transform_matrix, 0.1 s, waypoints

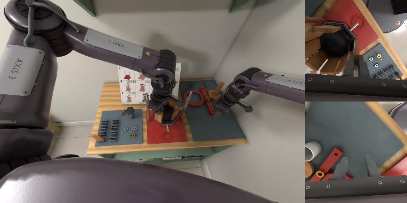R 538 -302 128, 0 0 -100, -87 49 0, 40. L 421 37 234, 0 1 -100, -87 49 0, 9. Base. Head 11 54. Camera 129 11 729, 57 12 -82, 19 -98 0
right matrix: -0.492 -0.871 0.004 0.538 -0.871 0.492 0.004 -0.302 -0.005 -0.001 -1.000 0.128; gripper: 0.040
left matrix: -0.490 -0.872 0.001 0.421 -0.872 0.490 0.008 0.037 -0.008 0.003 -1.000 0.234; gripper: 0.009
base: 0.000 0.000 0.000
head: 0.196 0.950

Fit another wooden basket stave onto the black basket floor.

right matrix: -0.495 -0.869 0.000 0.538 -0.869 0.495 -0.003 -0.300 0.003 -0.002 -1.000 0.129
left matrix: -0.498 -0.867 -0.001 0.437 -0.867 0.498 0.001 0.029 -0.001 0.001 -1.000 0.234; gripper: 0.000
head: 0.192 0.949
